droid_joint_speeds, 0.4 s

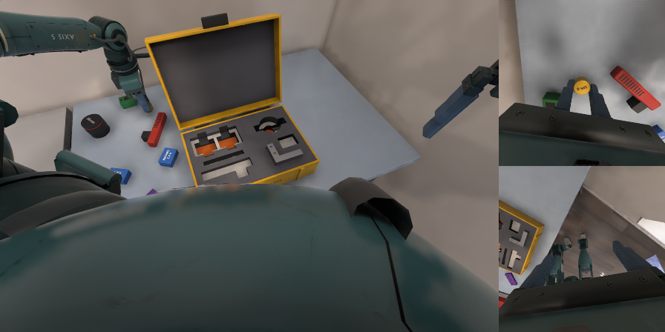R joints 112 50 -92 118 -70 97 -111, 374 -183 273, 0 0 -100, 0 -100 0, 110. L joints 97 74 -123 79 -83 65 -42, 425 532 27, 0 0 -100, -70 -71 0, 29. Torso joints 434. Base. Head 24 59. Camera 91 28 497, 47 21 -86, 41 -91 0

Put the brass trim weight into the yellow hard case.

[0.00, 0.00, 0.00, 0.00, 0.00, 0.00, 0.00, 0.00, 0.28, 0.09, 0.18, 0.07, -0.05, 0.44, 0.02, 0.84, 0.000, 0.000, 0.000, 0.000, 0.00, 0.00]
